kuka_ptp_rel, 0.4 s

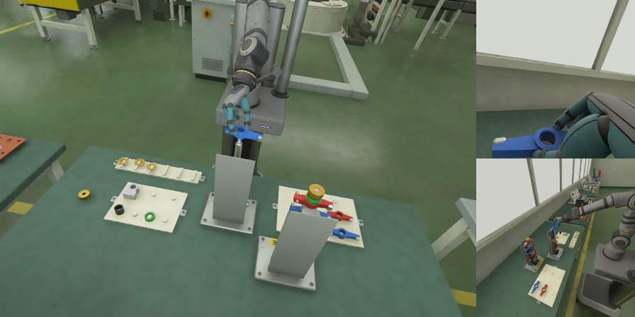R joints 10 -2 17 117 132 -17 -83, 546 44 340, 43 33 -84, 75 -64 14, 15, tips 15 19 104, 13 56 105, 5 37 52. Torso joints 536. Base. Camera 1080 92 721, -75 -6 -66, -17 98 10

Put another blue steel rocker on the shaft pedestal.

PTP_REL {A1 0.51, A2 2.24, A3 -0.58, A4 2.77, A5 -10.72, A6 5.14, A7 9.69}
GRIP(0.3)
SET_index({index_x -0.5, index_y 1.1, index_z 0.1})
